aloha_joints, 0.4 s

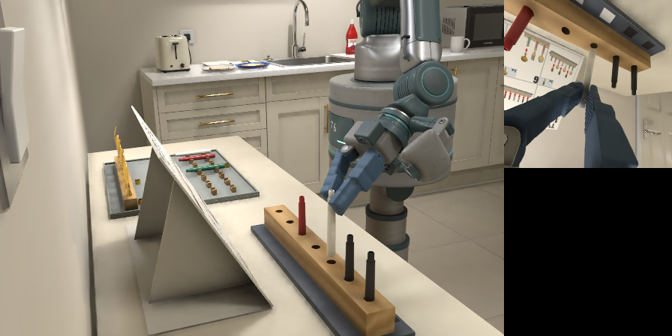R joints -65 54 100 70 -38 -28, 452 564 155, 75 24 -61, -27 96 5, 9. Torso joints 275. Base. Camera 785 1216 444, -28 -91 -30, -95 30 -4
[-1.134, 0.943, 1.742, 1.215, -0.666, -0.485, 0.10, 0.275, 0.000, 0.000, 0.000]

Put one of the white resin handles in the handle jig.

[-1.134, 0.995, 1.725, 1.171, -0.678, -0.428, 0.00, 0.275, 0.000, 0.000, 0.000]
